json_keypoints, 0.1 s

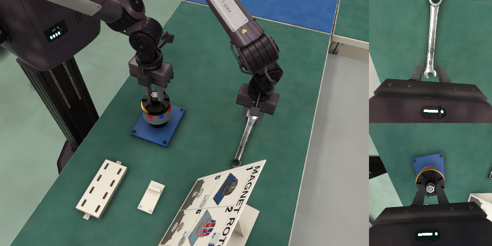R 394 50 149, 0 0 -100, 98 18 0, 29. L 643 214 53, 0 0 -100, -97 -24 0, 35. Base. Camera 812 -339 812, -35 45 -82, 79 61 -1
{"right": {"points": [394.1, 51.0, 269.5, 370.1, 45.9, 149.4, 418.5, 55.0, 149.5]}, "left": {"points": [643.2, 214.1, 172.6, 615.9, 207.6, 52.7, 669.8, 220.8, 52.6]}, "base": [0.0, 0.0, 0.000]}

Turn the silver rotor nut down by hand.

{"right": {"points": [394.4, 51.1, 269.6, 374.7, 35.7, 149.7, 413.8, 65.8, 149.5]}, "left": {"points": [643.0, 214.1, 172.9, 615.7, 207.7, 53.0, 669.6, 220.9, 52.9]}, "base": [0.0, -0.1, 0.000]}
